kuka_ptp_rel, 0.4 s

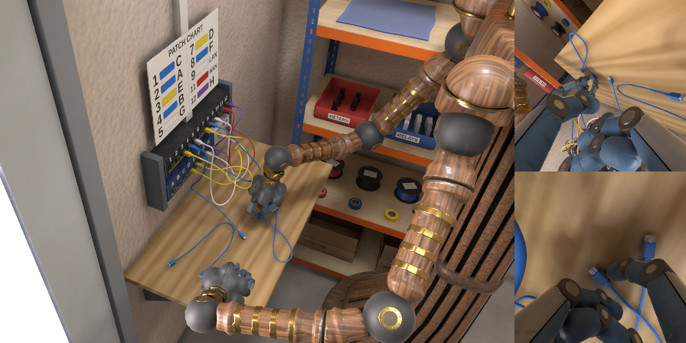R joints 0 25 -53 90 9 -103 -100, 588 97 32, 16 -8 -98, -87 45 -18, 0, tips 0 21 148, 25 0 179, 0 -24 105, -25 0 179. L joints 87 53 -91 76 -68 91 79, 544 448 135, 2 -86 -52, -1 52 -86, 0, tips 0 -21 146, 15 0 179, 0 25 104, -14 0 179. Torso joints 483. Base. Camera 266 1226 1254, 22 -72 -66, -94 -34 5

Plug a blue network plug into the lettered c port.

R: PTP_REL {A1 -0.63, A2 0.43, A3 0.15, A4 -2.35, A5 0.47, A6 1.19, A7 0.14}
R: SET_thumb({thumb_x 0.0, thumb_y -0.6, thumb_z 1.1})
L: SET_thumb({thumb_x 0.0, thumb_y -0.3, thumb_z 2.4})
